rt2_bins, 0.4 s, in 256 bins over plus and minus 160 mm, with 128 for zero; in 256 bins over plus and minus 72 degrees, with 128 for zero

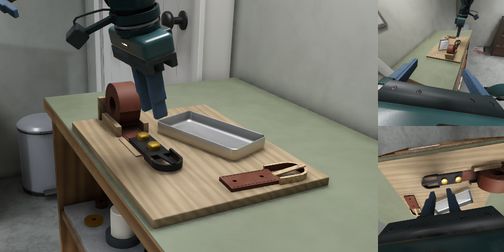R 448 -282 103, 22 7 -97, -14 99 3, 27. L 352 161 217, 49 -80 -34, -85 -36 -38, 110. Base. Camera 197 -920 329, 41 84 -35, 90 -43 4

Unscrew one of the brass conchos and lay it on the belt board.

0 133 137 104 121 147 120 193 128 128 128 128 128 128 0 128 128 128
